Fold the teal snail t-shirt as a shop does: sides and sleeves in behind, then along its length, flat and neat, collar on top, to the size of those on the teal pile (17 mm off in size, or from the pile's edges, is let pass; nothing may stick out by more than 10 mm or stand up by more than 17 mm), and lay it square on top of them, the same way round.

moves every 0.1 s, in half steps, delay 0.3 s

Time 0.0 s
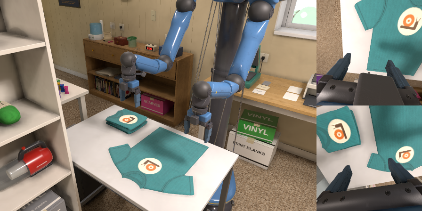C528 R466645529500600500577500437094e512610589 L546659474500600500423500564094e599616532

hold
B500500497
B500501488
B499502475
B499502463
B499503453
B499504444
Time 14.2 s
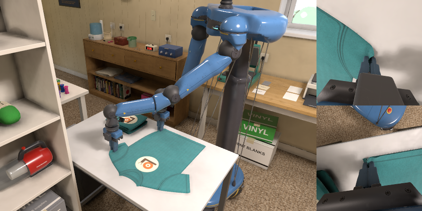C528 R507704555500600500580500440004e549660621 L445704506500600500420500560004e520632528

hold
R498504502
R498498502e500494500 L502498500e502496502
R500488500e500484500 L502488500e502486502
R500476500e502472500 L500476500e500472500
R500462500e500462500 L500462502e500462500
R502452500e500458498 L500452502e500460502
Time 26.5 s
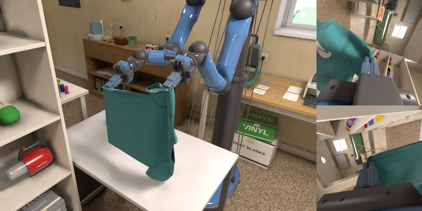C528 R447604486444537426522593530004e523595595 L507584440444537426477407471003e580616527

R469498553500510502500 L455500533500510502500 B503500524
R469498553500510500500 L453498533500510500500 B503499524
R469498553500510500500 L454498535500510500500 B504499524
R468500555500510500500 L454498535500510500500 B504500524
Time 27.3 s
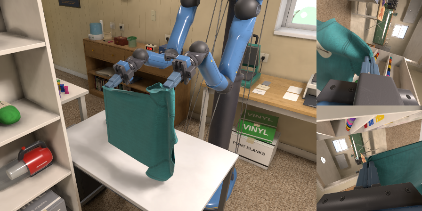C528 R447604486444537426522593530004e521603595 L507584440444537426477407471003e582615526

R469498553500508500500 L453498533500510502500 B504499524
R469500553500508500500 L453498533500510500500 B504499523
R469498553500510500500 L455498533500510500500 B504500523
R469500551500510500500 L455498533500510500500 B504500523
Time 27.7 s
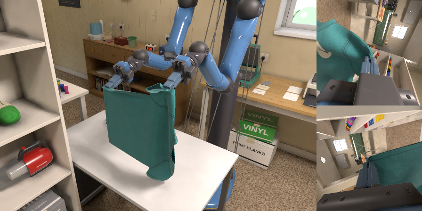C528 R447604485444537426522593530004e520606594 L508584439445537426478407470003e583615525

R472500546500510500500 L457500530500510500500 B503500523
R472500546500508500500 L460500528500508500500 B503500522
R474496546500508502500 L462498527500508500500 B503500521
R474498546500508502500 L460498528500508500500 B504499520
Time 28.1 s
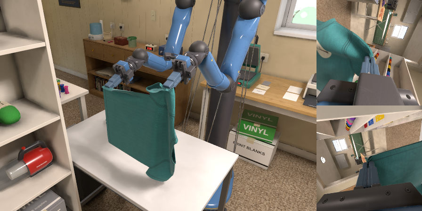C528 R447604486444538426522593530004e518609594 L507583440444537426477407470003e584614525

R474500544500508500500 L460500528500508502500 B503499519
R473500542500508500500 L462498527500508502500 B503500519
R477500539500508500500 L464498525500508500500 B503500518
R478498537500508500500 L468498522500508500500 B503500517
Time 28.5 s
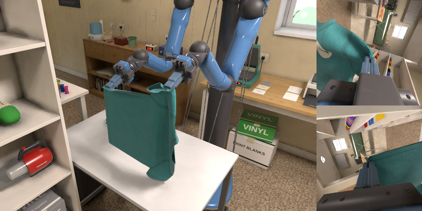C528 R448604485444537426522593531004e518611593 L508584439445537426477407470003e585613525

R480500534500506500500 L471500520500506500500 B502500516
R482500532500506500500 L472500522500506500500 B502500515
R482498532500506500500 L473498521500506500500 B503499514
R483498530500506500500 L475498519500506500500 B503499513
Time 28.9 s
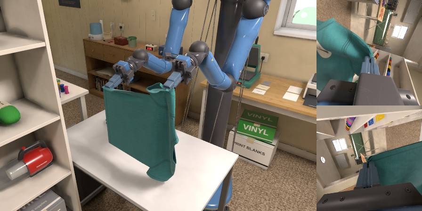C528 R447604485444538426522593530004e517613593 L508584439444537426477407470003e586613524

R482500526 L476500515 B502500512
R484500521500504502500 L478500514500504500500 B501500511
R488498521500504502500 L482498514 B501500510
R491498518500504500500 L486498511498504502500 B501500509
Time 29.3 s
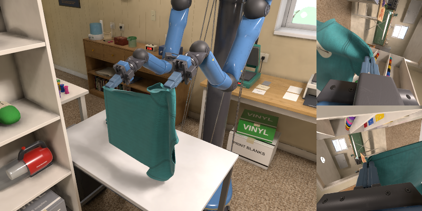C528 R448604485444538426523593530004e517614592 L508584439444538426477407470003e587612524

R493498518 L488498510 B501500507
R492500514500502500500 L489498508500502500500 B501500506
R492500510 L491498508 B501500505
R495500507498502500500 L493500505500502500500 B501500503
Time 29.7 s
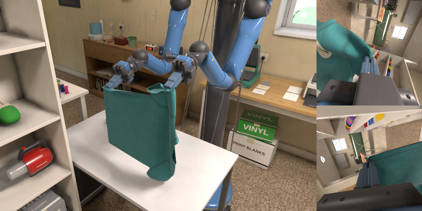C528 R448604485444538426522593531004e517615592 L508584439445537426478407470003e587612525

R499500504 L496500503 B501500502
R500498502
hold
hold
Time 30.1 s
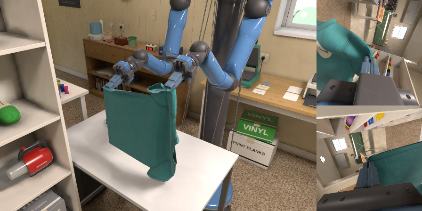C528 R448604485444537426522593530004e517615592 L508584439444537426477407470003e588612525

hold
hold
hold
hold
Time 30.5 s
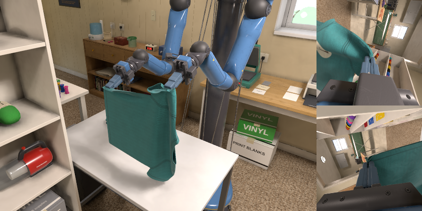C528 R448604485444537426522593530004e517615591 L509584439444537426478407470003e588612524

R487502484 L487504486
R476506470 L476508470
R471508467502500498500 L473510464502500500500
R474510468 L474510468
R479510477 L479510477502500500500
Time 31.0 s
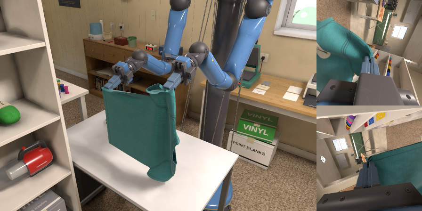C528 R446605482444537426522593530004e516615590 L507584437444537426478407471003e587611524

R488510488502500500500 L488508488502500500500
R500510502 L501510504502500498500
R511510514504500497500 L511510516504500497500
R522512530504500497500 L522512530504500497500
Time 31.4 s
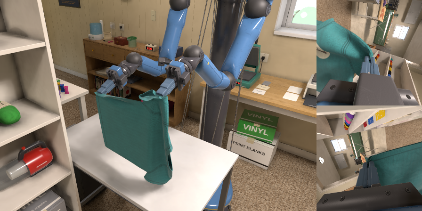C528 R441607476445539426523592531004e512612585 L501587431445539426477408469003e583608520

R530514539506500497500 L530514541506500497500
R535518544505500495500 L535518546506500497500
R535518544505500495500 L537518548506500497500
R530520543506500497500 L535520544505500495500
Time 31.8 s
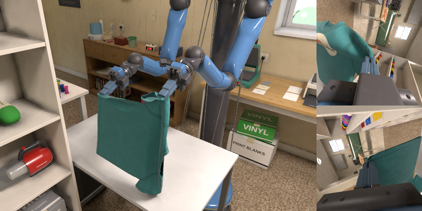C528 R444610480446542427525591533004e514613586 L504590435446542427475409467003e585610521

R528522540507500497500 L530522541507500495500
R527524536507500495500 L528524540507500495500
R527526534505500495500 L527526538505500495500
R527528536506500497500 L527528538505500495500
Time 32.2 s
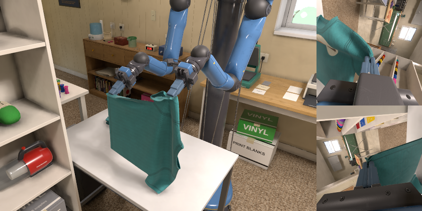C528 R451615490447547429528589537004e519617595 L512594445447547429472412463003e591614528

R527528536507500497500 L529528537507498497500
R527528534507500495500 L529530537507498497500
R525530534507500495500 L527532536507500495500
R522532532507500495500 L525532534507500495500
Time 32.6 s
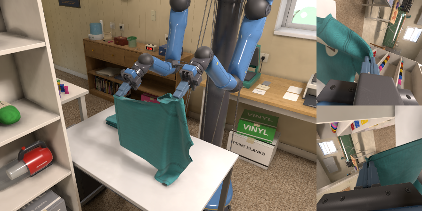C528 R457621498448552432531586541004e523619602 L518600454449552431469414459003e597617534

R522532530507500495500 L525532534507500495500
R522532530507500495500 L524532532507500495500
R522532528507500495500 L524530532507500495500
R522530528505500495500 L522530530506500497500
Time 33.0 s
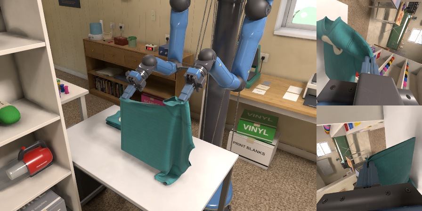C528 R462627505451557434534582546004e527620609 L524607462451557434466418454003e604619540

R519528527506500497500 L522530528506500497500
R519528525507498497500 L522530528507500495500
R519528523507498495500 L519528527507500495500
R516528521505500495500 L517528523505500495500
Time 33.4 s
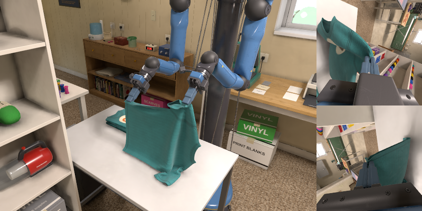C528 R467635512453562437538578549004e531620615 L530614468453562437463421451003e611620546

R514526520506500497500 L516526521506500497500
R514524518506500497500 L516524521506500497500
R513520516504500497500 L514520518504500497500
R508512511 L508512511
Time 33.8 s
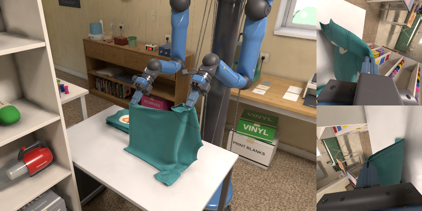C528 R471641516455566440540575553004e533620620 L534621474455566440460425447003e616620550

hold
hold
hold
hold
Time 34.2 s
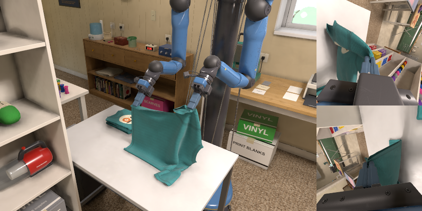C528 R473644519456568441541573555004e535620623 L536624477456568441459427446003e620620553

L502500500
R502498498
hold
R502500500
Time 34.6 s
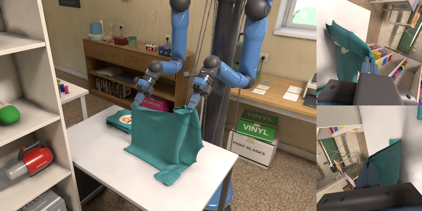C528 R473644519456568441541573555004e535620623 L536624477456568441459427446003e620620553

hold
hold
hold
hold
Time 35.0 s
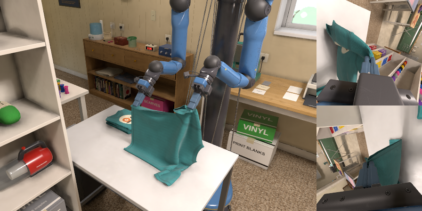C528 R473644519456568441541573555004e535620623 L536624477456568441459427446003e620620553

hold
hold
hold
hold
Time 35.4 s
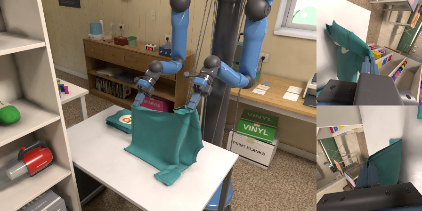C528 R473644519456568441541573555004e535620623 L536624477456568441459427446003e620620553

hold
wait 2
R505508507502500498500 L508510509502500498500
R511518516504500497500 L515520517504500497500
R516524521506500497500 L519524523506500497500
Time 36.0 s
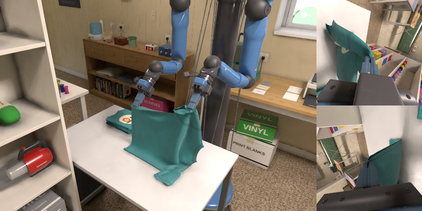C528 R473644519456568441541573555004e535620623 L536624477456568441459427446003e620620553

R519524523506500497500 L519524525506500497500
R517526523506500497500 L519526527506500497500
R517528523505500495500 L522530528505500495500
R519532525507500495500 L522532528505500495500
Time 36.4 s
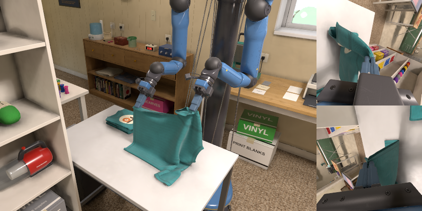C528 R476648522458571443542571557004e536620626 L539629481458571443458429443003e624620555

R519532527507500495500 L522534530507500495500
R521534527507500495500 L525536534507500495500
R521534527507500495500 L525538534507500495500
R522536530509500494500 L525540536509500494500
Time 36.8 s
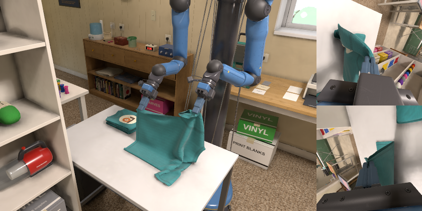C528 R480655528460574446545567560004e538619630 L544635487460574446456433441003e630619559

R520536531509500494500 L525540536509500494500
R520538531509500494500 L525542536509500494500
R522540530509500494500 L527544538509500494500
R522540528509500492500 L527544538509500494500
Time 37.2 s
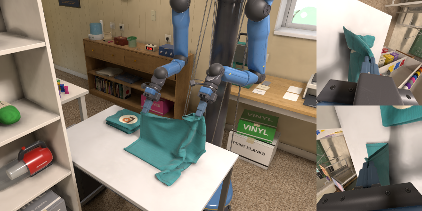C528 R485663534463579451547561563004e540618634 L550644495463579451453438437003e637617563

R520540531509500492500 L525544538509500492500
R520538531509500494500 L526544540511500492500
R520538531509500492500 L528546540511500492500
R520540533511500492500 L526546540511500492500
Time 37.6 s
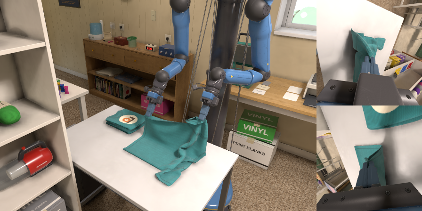C528 R489672540467584456550555567004e542617638 L556654503467583456450445433003e645615565

R520538531511500492500 L526546542511500494500
R518536531511500492500 L526546542511500494500
R518534531513500492500 L526546542511500492500
R518534531513500492500 L524546540513500492500
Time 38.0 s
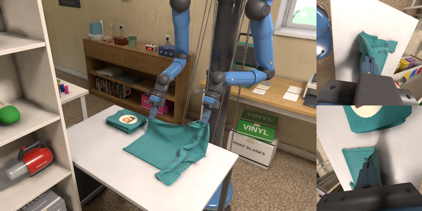C528 R494681547472588462553547571004e543617641 L561664512472588462447453429003e651612565

R516534532511500492500 L524544540513500492500
R514532530511500492500 L522544539511500492500
R511528528511500492500 L517544537511502492500
R507526527511500492500 L513544538513502492500
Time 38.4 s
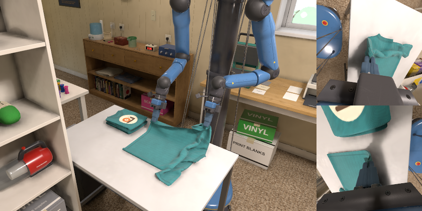C528 R498688554478593470556537574004e544616642 L567675521478593470445463425003e656610563

R503526528513500492500 L511544539513500492500
R499522527511500494500 L504538534511500492500
R492518524507500495500 L498532531507500495500
R486512523505500495500 L491524528506500497500
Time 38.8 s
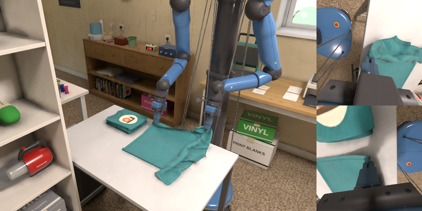C528 R500695561484596478558527577004e545616642 L571685529484596478442473423003e657610560

R484506521504500497500 L484516525504500497500
R488502514 L488508514
L497502505
hold
